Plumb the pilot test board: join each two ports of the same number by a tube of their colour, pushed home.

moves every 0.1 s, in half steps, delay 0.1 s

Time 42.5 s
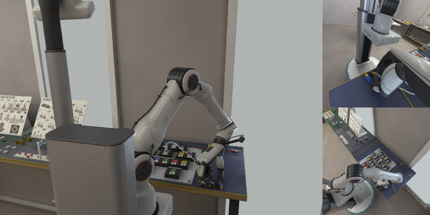C515 R554659485507595468407495463000t524550655i526579658m509561605r486557594l470555584e518536471

Rr500501497
Rm500501498
hold
Rt501506497i501494497m500500498r500500499l501501499
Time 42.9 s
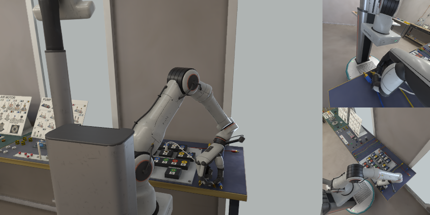C515 R554659485507595468407495464000t524551655i526578657m509562602r486558591l469556582e518536471

hold
R500498500i501493496m500500498r500500498l501501498
R497486505t500507497i501492496
R492474516505498503500t501508497m500500498r500500498l500500498
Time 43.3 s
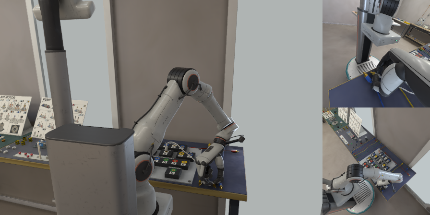C515 R554659485507595468407495464000t525551655i526578657m509562600r486558589l470557581e518536471

R484468535514496507500i502492496m500500498
R477468553521494511500t501509496i502491495m500500497r500501498l500500498
R474474564526494514500r500501498
R471482570531494517500t501510495i501490494m500500498r499501498l500501498
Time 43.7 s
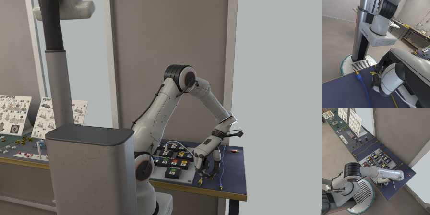C515 R550653495502598480409494460000t524551655i527578657m509562598r486558587l470557579e515534470

R472486572533492519500t501511495m500500498r499501498
R472486572533492519500i502489494m500500498r500501498l501501498
R470482573533494519500
R470478575534494521500t502512494i503488493m500501498r500501498l501500498
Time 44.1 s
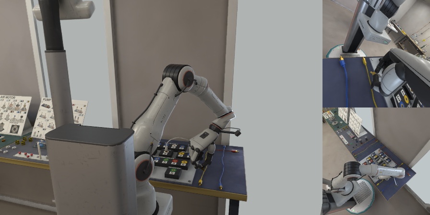C515 R543650512490599503412492453000t524551655i526578657m509562595r486559585l469558577e513533471

R468474575534492521500
R468472575533492519500t502514493i503487492m500501498r499501498
R468472575533492519500
R468476575533492519500t502515493i501486492m500500498r500501498l500501499
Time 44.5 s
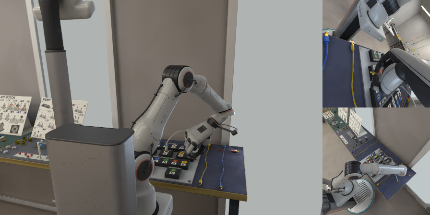C515 R536644530475594525416492446000t525551655i529578657m509563593r486560583l470558575e513534473

R467482578533492519500i500485491m500500498l500501498
R465488578533494519500t502516492m500500498r500501498
R465494578534494521500i501484491m500500498
R468494575533494519500
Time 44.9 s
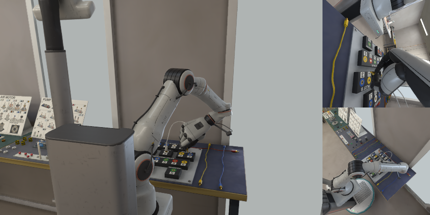C515 R528640549461581544420495440000t524551655i526578657m509564591r486561581l469559573e514538477

R466492574535494518500
R465490570535494518500i503484490r500500498l500501499
R467488569535494518500
R467486569535494518500
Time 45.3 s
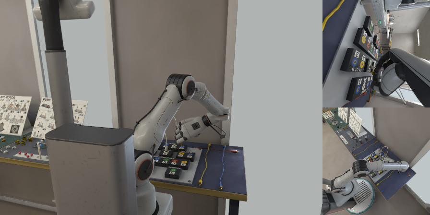C515 R520637566449562559424500435000t525551655i532577657m509563590r486561580l469559573e516544483

R465492568533494519500
R467504561530494515500
R474518547521496511500t504517491m500501499
R484526526512498507500
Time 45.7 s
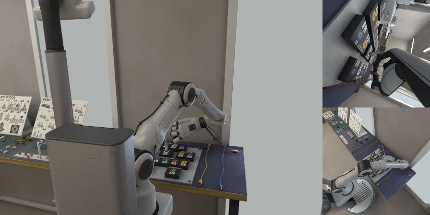C515 R513635581439541568427506431000t523551655i535575656m509563590r486561579l469560572e518552489

R492520510
R498506500t505517491i494486491
Rt506516492i494487492
Rt505512494i494490494r499501499
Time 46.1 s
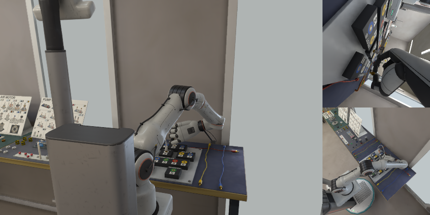C515 R511639583438537569428506431000t523552655i533576657m509564589r486561579l469560572e519557492

Rt505508496i497493496m500500499l500500499
Ri499493496l501500500
Ri501494497
R500498498502500500500m500500501
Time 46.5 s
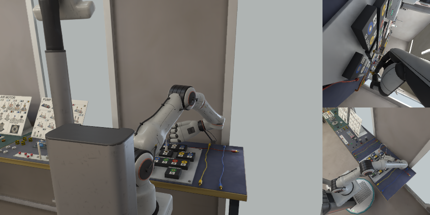C515 R511639583438537569427506431000t527551655i527577657m509564588r485561579l468560572e519557492

hold
hold
hold
hold
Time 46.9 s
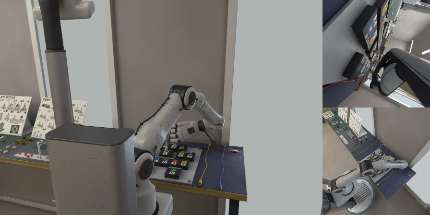C515 R511639583438536569427507431000t527551655i527577657m509564589r485561579l469560572e519556492

hold
hold
Rt501509496
hold
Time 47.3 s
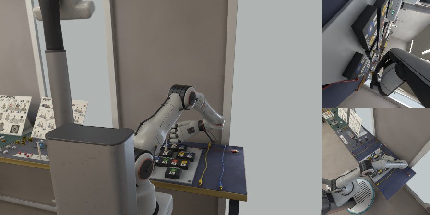C515 R512639583438536569427507431000t527551655i527577657m509564589r485561579l469560572e519556492

hold
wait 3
Rt500509495
R501502498
R503510497504500499500
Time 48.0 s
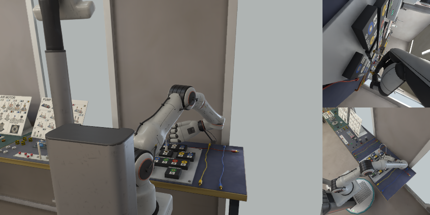C515 R512639583438536569427507431000t526551655i526578657m509564589r485561579l469560572e519556492

R507518496507500496500
R508520498507498496500
R507518496506498499500i501492496
R503516497t500508496i501493496
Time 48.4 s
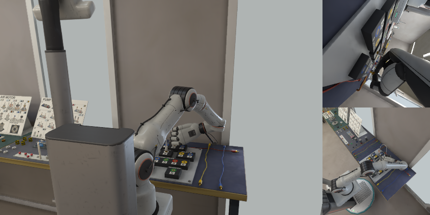C515 R513642583438534570428511431000t526551655i526578657m509564589r485561579l469560572e520558492

R501512498
R501510498
R501508498
R500506498
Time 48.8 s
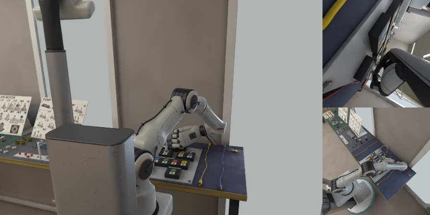C515 R514645583438534571428512431000t526551655i526578657m509564589r485561579l469560572e521560493

R500504498
hold
Rt501510495i502491495
Rt501511494i502490494
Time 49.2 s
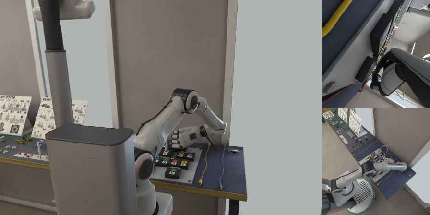C515 R514646583438534571428512431000t525551655i526578657m509564589r485561579l469560572e521561493

Rt501513493i502488493
Rt501515492i502487492
Rt501516492i503485492
R498502499t503525486i505477485m500499501r500500501l501499501
R498504499t504533479i507470478
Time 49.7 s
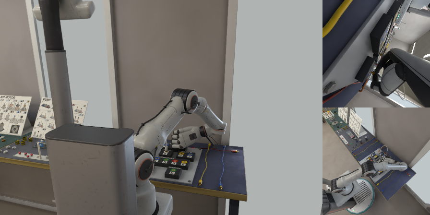C515 R514646583438534571428512431000t525551655i526578657m509564589r485561579l469560572e521561493

R498506499i507469477
R498510499t505534478i508468477
R500512498t505534478m500501499r500500499
R500512498
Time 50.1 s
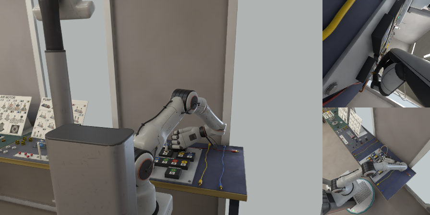C515 R514647583438534571428512431000t525552655i526578657m509563590r486561580l469559573e521561493

R498512499
hold
Ri508467475
hold
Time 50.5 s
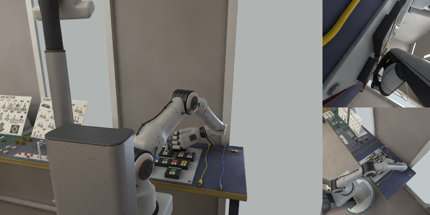C515 R514648583438534571428512431000t524553655i526578658m509564589r486561580l469559573e521562494

hold
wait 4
R498504499t505530481i507470478
R500498498t502515493i503485492
Rt500499500i500500501
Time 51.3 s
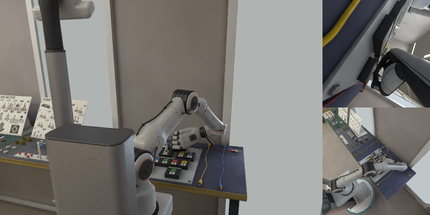C515 R514648583438534571428512431000t524553655i526578658m509564589r486561580l469559573e521562494

R500496500498500499500i500501500
R498490500488502491500t500498500i500502500
R495484503475502483500t500498499i500502499
R493480504469502481500t500496500i500504500
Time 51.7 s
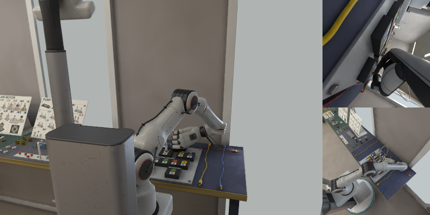C515 R515647583439538569428511431000t524551655i526580658m509564589r486561580l469559573e520560493

R495480503469502481500t500492499i499508499m500498507r500497504l500500504
R495478503468502479500t500493500m500497510r500497509l500498505
R495476505468502479500t500498500i499504499m500497511r500497509l501497508
R495478505471502482500t500502500m500500508r500499503l501498506
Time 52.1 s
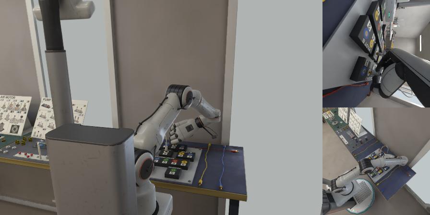C515 R514645583448562558428505431009t524544654i525587657m509562595r486558584l469558576e515556494

R496484501478502487500m499501506r500500503l500501504
R498488500488500493500i500499500m499500503r500500503l501500502
R498492500495500497500m500500503l501500502
Rr500500503
